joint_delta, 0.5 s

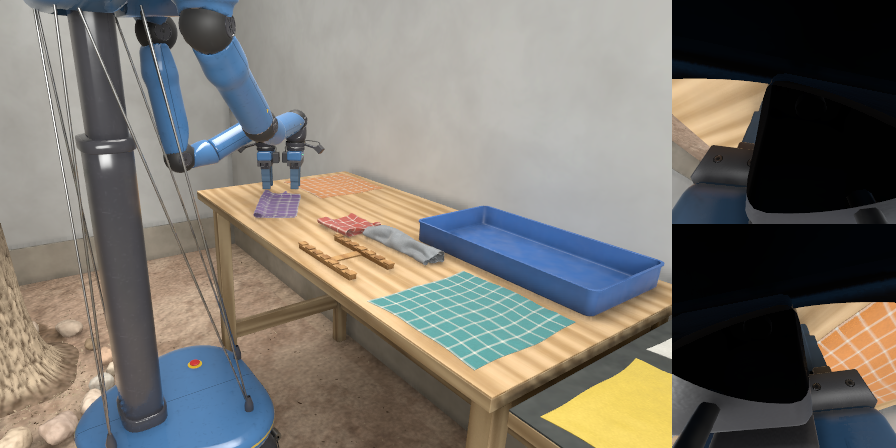R joints -43 42 50 1 -93 -102, 505 190 42, -2 0 -100, 57 82 -1, 40. L joints 6 0 114 1 -112 -40, 424 246 40, 2 -2 -100, -57 -82 0, 38. Torso joints 670. Base. Camera -301 -1316 478, 52 79 -32, 84 -54 1

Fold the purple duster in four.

R498531406496541502500 L512499466520521495500 B500500500
